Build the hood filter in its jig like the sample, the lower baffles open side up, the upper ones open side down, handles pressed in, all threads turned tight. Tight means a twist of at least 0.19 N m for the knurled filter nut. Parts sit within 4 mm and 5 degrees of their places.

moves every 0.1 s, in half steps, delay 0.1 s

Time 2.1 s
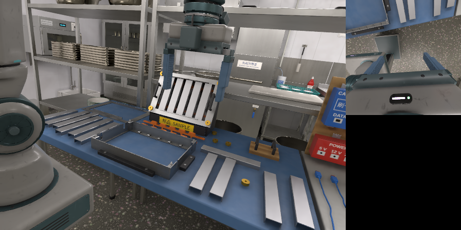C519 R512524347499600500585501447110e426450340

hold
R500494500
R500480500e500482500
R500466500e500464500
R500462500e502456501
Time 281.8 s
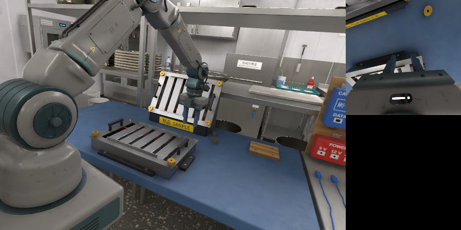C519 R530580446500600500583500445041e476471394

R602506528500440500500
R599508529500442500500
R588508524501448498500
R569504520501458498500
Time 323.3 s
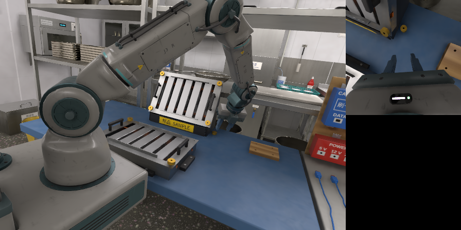C519 R565583453487589543599507514039e522477374

R527500572515416498500
R524500558514430496500
R517498538509450496500
R511498525505470499500
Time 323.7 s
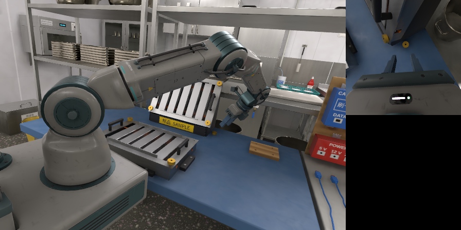C519 R571583467464585537573501568039e534503384

R505498512503486499500
R502500504
hold
hold
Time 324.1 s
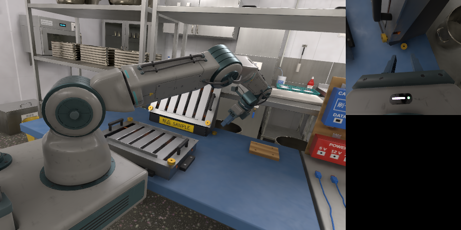C519 R572583470460585535566500575039e535511389

hold
R491514511
R482532519
R474550529
R470556531
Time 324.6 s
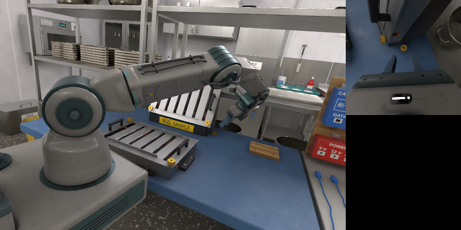C519 R570586472461585535567500575039e535512390

R472552528
R479540520
R488528512
R491520507
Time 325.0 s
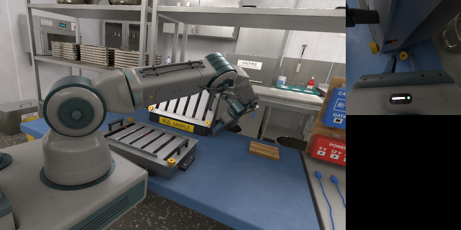C519 R564597478461585535566500575039e534517394

R495510504
hold
hold
R500498500500500500461
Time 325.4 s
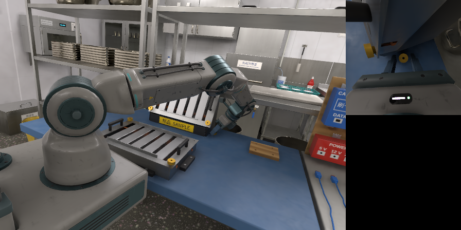C519 R563600479461585535567500575039e534518395

hold
R500500500
hold
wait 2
R502492478
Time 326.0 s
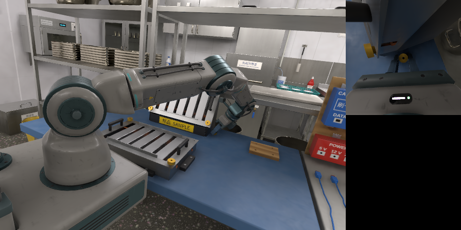C519 R563600479461585535567500575025e534518395

R503488451
R506488422
R506496408
R505500410
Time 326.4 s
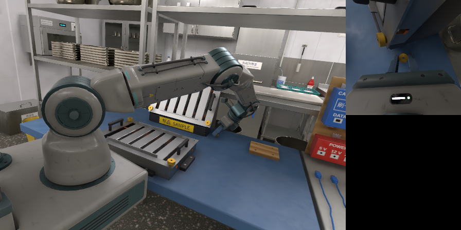C519 R564598469461585535567500575025e536511387

R503504425
R502508450
R502508469
hold
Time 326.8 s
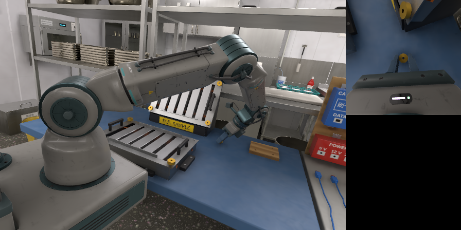C519 R565599453461585536567500574025e538505375

hold
R500500500
hold
hold
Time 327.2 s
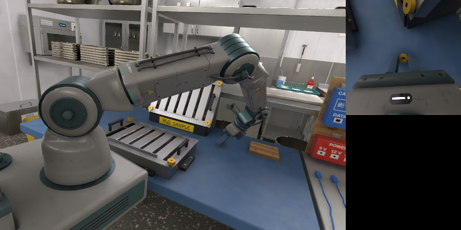C519 R565600451461585535567500575025e538504374

hold
R500500500500500500517
hold
hold
hold
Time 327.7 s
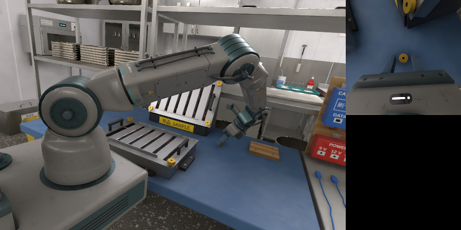C519 R565600451461585535567500575042e538505373

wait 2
R499496502496500495500
R499494502490500489500
R499490502483500481500
R500486500479500476500
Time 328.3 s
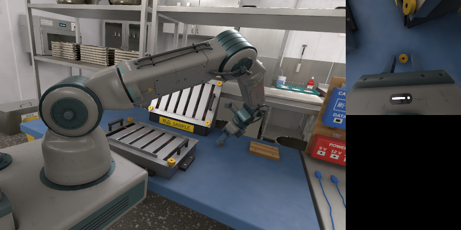C519 R565599451465589531567500575042e537502375

R500482500478500475500
R500484500476500474500
R500484500476500474500
R500484500478500475500
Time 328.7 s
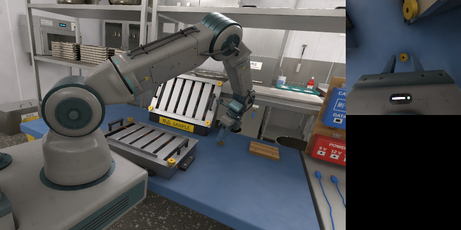C519 R565596451483597515567500575042e529492384

R501486498482500480500
R501488498486500485500
R501492498488500488500
R500496500493500491500
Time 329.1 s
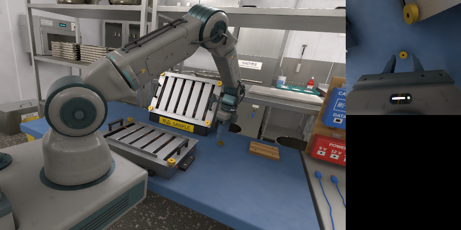C519 R565593451497600502567500575042e521486392

R500498500498500496500
R501498498
hold
hold
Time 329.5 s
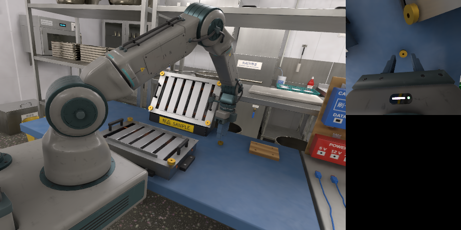C519 R565592451500600500567500575042e519485394

hold
R500514500
R501528498
R501534498498500499500
R501532498
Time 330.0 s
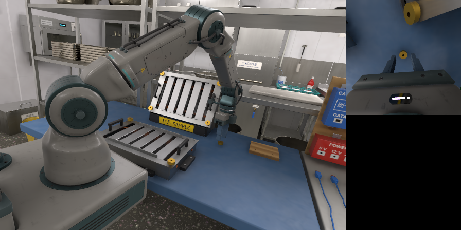C519 R566595451500600500567500575042e520486394

R500526500
R500516500
R500508500
hold
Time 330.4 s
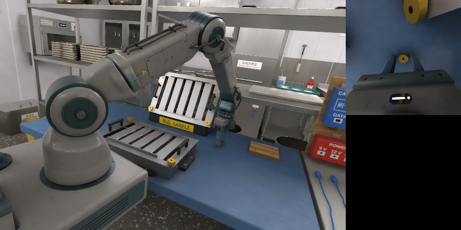C519 R566601451500600500567500575042e521489396

hold
R500500500500500500460
R500500500500500500460
R500500500500500500460
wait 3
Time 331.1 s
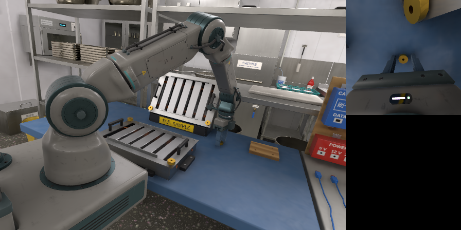C519 R566601451500600500567500575042e521490396

R500500500500500500460
hold
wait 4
R500474500
R500446500
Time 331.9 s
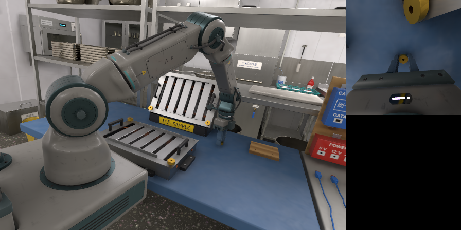C519 R566601451500600500567500575025e521490396

R499418497500498500500
R493404496500494500500
R474418485499476502500
R455444471499456502500
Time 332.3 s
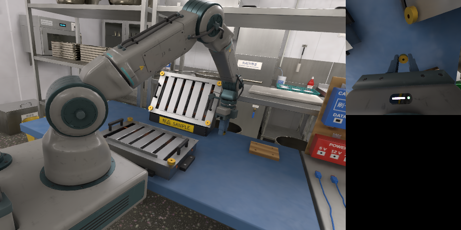C519 R565586450501600500565500576025e517481392

R445476463500444500500
R442498461500440500500
R441508463500438500500
R441508463498438499500
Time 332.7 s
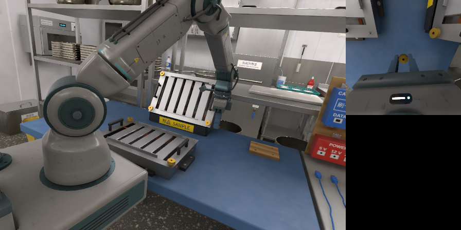C519 R554579443500600500532500595025e512470383

R440508460498438499500
R440508460499440502500
R442506461499440502500
R442506464500440500500
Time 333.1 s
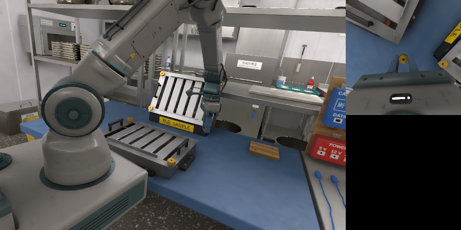C519 R541581434501600500485500599025e508464376

R449506468500448500500
R458506473500458500500
R470504480499470502500
R481502489499482502500
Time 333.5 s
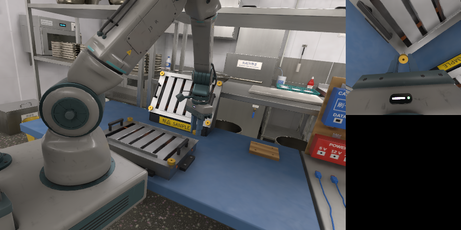C519 R530582427501600500448500586025e505460370

R491500495500492500500
R498500499
hold
hold
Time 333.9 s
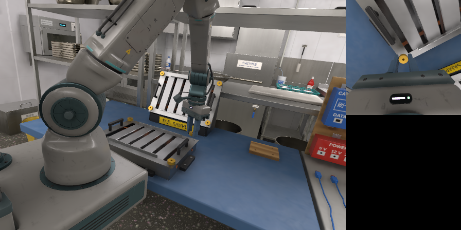C519 R528582426501600500441500581025e505459369

R511510509497500501500
R521522515
R518526513
R508522507
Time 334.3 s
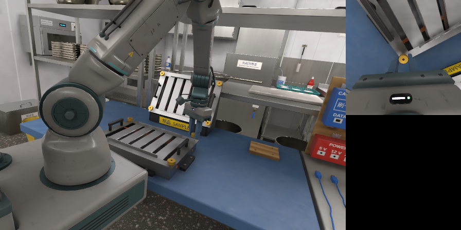C519 R531585428500600499441501581025e507462371

R501516503
R502512501
hold
hold
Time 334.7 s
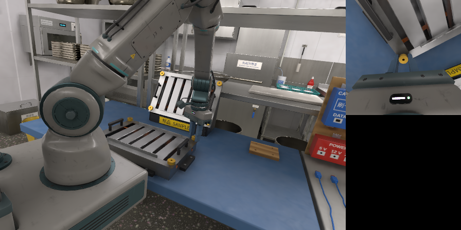C519 R531588428500600499441501581025e510464373

hold
R500504500500546500500
R500504500502592501500
R500504500502610501500
R500504500500610500500
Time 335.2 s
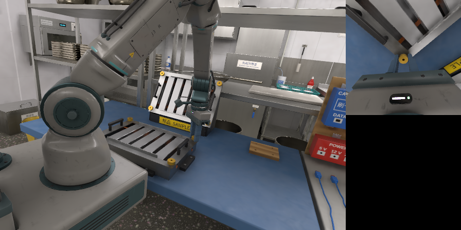C519 R531588428500600499470501595025e507463375

R501502498499610502500
R501502498501610503500
R501502498500610500500
R499502497500610500500
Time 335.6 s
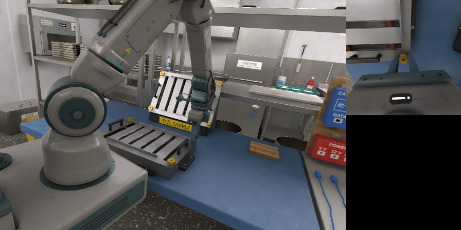C519 R531588429499600500549500587025e502461381

R499502497500612500500
R499502497499612502500
R499504497499610502500
R498504496502610501500
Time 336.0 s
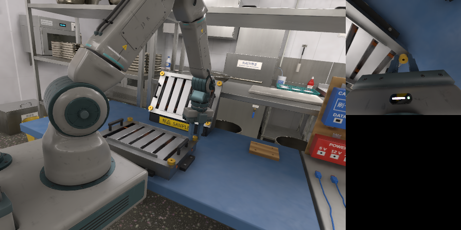C519 R531588429500600500597500523025e496460387

R498504496502610501500
R498504496501610503500
R496504495500610504500
R496504495501610503500
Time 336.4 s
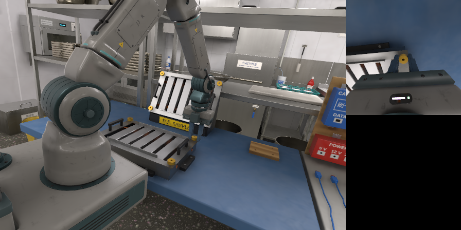C519 R532588429501600501583500445025e491460392

R495504497499610502500
R495504497501610503500
R495504497501610503500
R495504497501610503500
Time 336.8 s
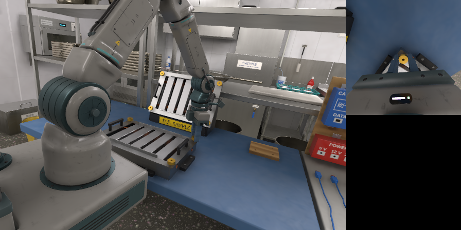C519 R532588428501600501517501401025e485461398

R495504497501612503500
R496504500501612503500
R496504500502610501500
R496504500502610501500
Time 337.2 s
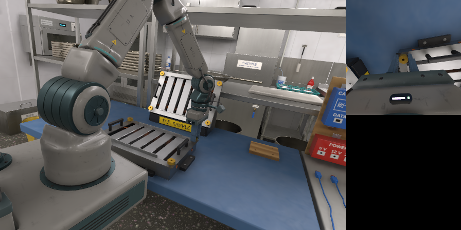C519 R532588428501600500439501421025e479463404

R496504500500610500500
R496504500500610500500
R497504501502610501500
R497504501502610501500
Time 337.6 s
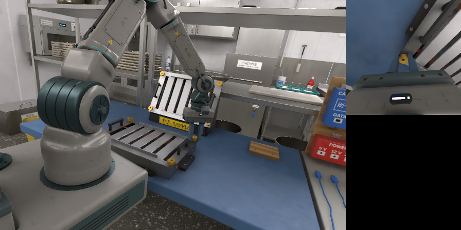C519 R531588428501600499400501491025e473466411

R497504501500610500500
R497504501500610500500
R498504499502610501500e468534539
R498504499502602501500
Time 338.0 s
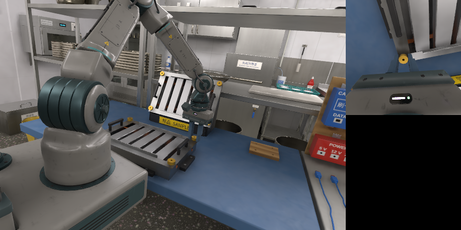C519 R531588428501600499425501566025e466470418

R498504499500566500500
hold
hold
hold
